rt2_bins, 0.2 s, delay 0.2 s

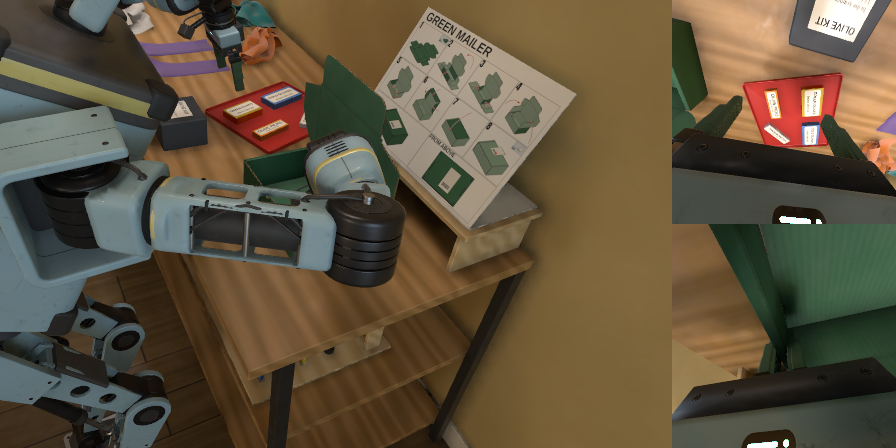R 540 -169 50, 38 0 -92, 0 100 0, 9. L 450 294 178, 17 1 -98, 1 100 1, 110. Base. Camera 39 -819 747, 44 62 -65, 87 -48 12

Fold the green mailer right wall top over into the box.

0 128 128 128 128 128 128 237 128 128 128 128 128 128 0 128 128 128
